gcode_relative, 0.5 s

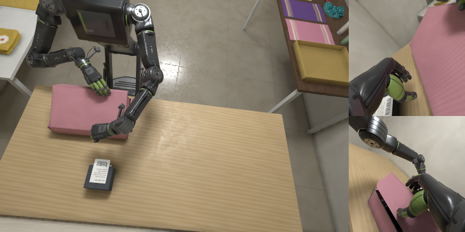R 367 65 178, 30 44 -85, 67 53 52, 70, tips 15 5 124, 21 90 125, 4 89 125, -12 89 121, -27 88 109. L 605 82 127, 2 -20 -98, -10 97 -20, 34, tips 15 -5 124, 21 -54 126, 4 -54 125, -13 -54 122, -27 -57 109. Base. Camera 910 390 1082, -43 5 -90, -8 99 10

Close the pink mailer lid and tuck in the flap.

T1 G91 G1 X0.0 Y0.0 Z0.0 A0.0 B0.0 C0.0 S69.1
T2 G91 G1 X-8.6 Y-26.8 Z-53.0 A1.4 B0.5 C-0.5 S11.0
T2 M100 (thumb) 0.0 -20.6 -0.2
T2 M100 (index) 0.1 2.0 -0.6
T2 M100 (middle) 0.0 1.6 0.1
T2 M100 (little) 0.0 1.6 0.0
